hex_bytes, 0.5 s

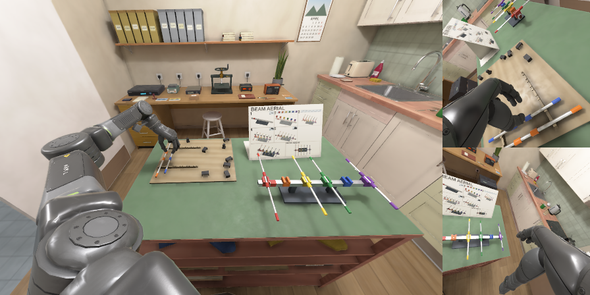R 375 36 176, 0 100 0, 62 0 79, 96, tips 15 -12 123, 21 106 124, 4 106 125, -13 107 122, -28 104 102. L -270 461 587, -12 99 -1, -99 -12 -2, 22, tips 15 -28 125, 24 -65 125, 6 -65 126, -10 -40 66, -22 -39 60. Base. Head 38 36. Camera 556, -1 61 79, 100 2 0

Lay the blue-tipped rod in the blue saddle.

7FD8038018008008000008008008008008008008008008008008008008008008007CC8739447F07FA7E5C65800800800800800800800800800800800800800800800800800800800800
